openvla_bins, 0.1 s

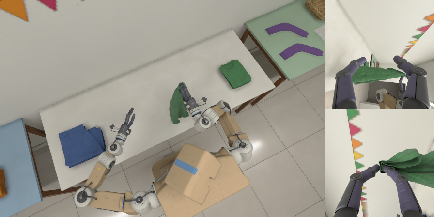R 101 -122 1050, -43 -86 27, 1 29 96, 0, tips 0 -7 147, 0 8 148. L -181 28 1160, 34 -84 43, 2 -45 -89, 66, tips 0 41 146, 0 -41 147. Base. Camera 1512, -2 -33 -94

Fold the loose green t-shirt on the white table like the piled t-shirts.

129 129 139 124 130 127 0 128 128 128 128 128 128 128 128 128 128 128 128 133 128 128 128 128 128 128 128 128 128
